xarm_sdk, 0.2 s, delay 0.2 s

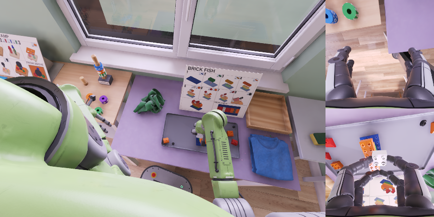R 416 -79 109, 16 3 -99, -11 99 1, 25, tips 18 -20 146, 18 21 146, -18 4 141, -18 -6 142. L 234 445 197, 0 0 -100, 0 -100 0, 126, tips 18 74 147, 18 -74 147, -18 -74 147, -18 74 147. Base. Camera 91 23 895, 43 16 -89, 35 -94 0
right.set_servo_cartesian([416.1, -78.5, 108.9, 179.5, 9.6, -173.8])
right.set_gripper_position(168)
right.move_thumb(17.9, -20.2, 145.9)
right.move_index(18.4, 20.7, 146.2)
right.move_middle(-18.4, 4.2, 141.2)
right.move_ring(-18.4, -6.1, 141.6)
left.set_servo_cartesian([233.7, 445.0, 196.7, 179.9, 0.0, 0.0])
left.set_gripper_position(850)
left.move_thumb(18.5, 74.0, 146.6)
left.move_index(18.4, -74.1, 146.5)
left.move_middle(-18.4, -74.1, 146.5)
left.move_ring(-18.4, 74.1, 146.5)
base.move(0.0, 0.0, 0.0)

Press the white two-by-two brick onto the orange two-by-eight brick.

right.set_servo_cartesian([434.8, -100.6, 101.2, 180.1, 9.6, -165.4])
right.set_gripper_position(64)
right.move_thumb(18.9, 3.7, 135.9)
right.move_index(18.4, -13.8, 129.7)
right.move_middle(-18.4, -12.3, 132.2)
right.move_ring(-18.4, 10.4, 132.6)
left.set_servo_cartesian([234.0, 445.2, 196.5, 180.0, 0.1, 0.0])
base.move(-0.1, -0.2, 0.0)
